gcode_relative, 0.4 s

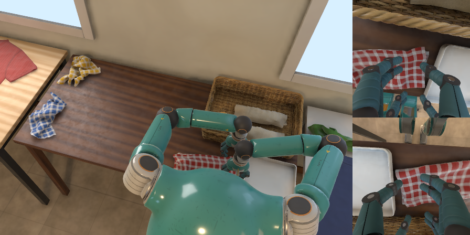R 290 -62 827, -1 1 -100, -11 99 1, 36, tips 0 -27 146, 12 27 147, -12 26 147. L 397 -37 831, -1 1 -100, 12 -99 -2, 36, tips 0 27 146, 12 -26 147, -12 -26 146. Base. Camera -325 37 2050, 56 15 -81, 28 -96 2

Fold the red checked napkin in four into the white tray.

T1 G91 G1 X-1.4 Y3.6 Z-4.7 A0.5 B0.0 C3.0 S35.8
T2 G91 G1 X0.4 Y-7.7 Z-5.8 A0.1 B0.2 C1.3 S36.2
